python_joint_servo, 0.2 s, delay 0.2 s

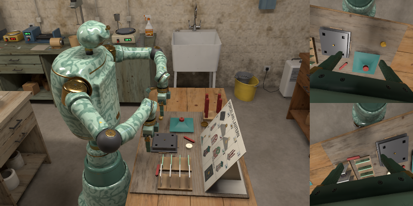R joints 76 48 -87 123 108 -107 109, 370 -182 982, 0 0 -100, 0 100 0, 110. L joints 85 33 -94 113 111 -102 112, 398 111 995, 1 0 -100, 0 100 0, 110. Torso joints 400. Base. Camera 581 -1159 1839, -15 83 -53, 99 15 -4
right.servo_j([1.322, 0.832, -1.510, 2.142, 1.878, -1.859, 1.898])
right.gripper.move(0.110)
left.servo_j([1.486, 0.582, -1.637, 1.972, 1.935, -1.786, 1.959])
left.gripper.move(0.110)
torso.move(0.400)
base.move(0.000, 0.000, 0.000)

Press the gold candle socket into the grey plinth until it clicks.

right.servo_j([1.396, 0.847, -1.540, 2.189, 1.903, -1.852, 1.930])
left.servo_j([1.564, 0.589, -1.670, 2.013, 1.960, -1.764, 1.984])
torso.move(0.360)
